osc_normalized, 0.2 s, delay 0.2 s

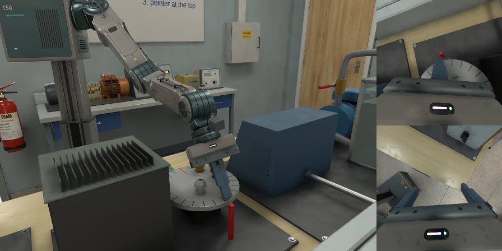R 721 -249 226, 15 28 -95, 88 -47 0, 110. L 744 660 101, 43 27 -86, 21 -96 -19, 0. Camera 1222 563 410, -95 3 -30, 4 100 -3

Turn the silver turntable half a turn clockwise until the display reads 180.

[0.000, 0.000, 0.000, 0.000, 0.000, 0.000, -1.00, 0.000, 0.000, 0.000, 0.000, 0.000, 0.000, 0.99]
